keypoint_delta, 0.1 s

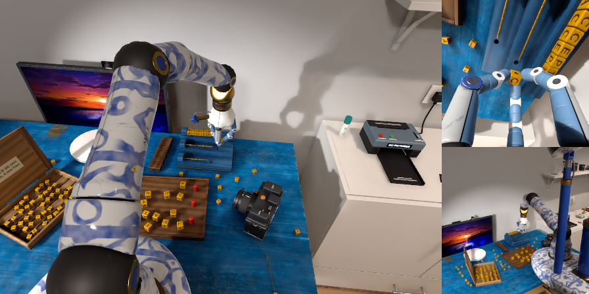R 20 630 721, 1 100 8, 23 -8 97, 18, tips 0 -16 147, 16 9 147, -14 8 146. Base. Camera 731, 2 68 73, 100 -3 0

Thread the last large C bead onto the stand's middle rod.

R500504500502498516495501487t500504499i494496497m505498498
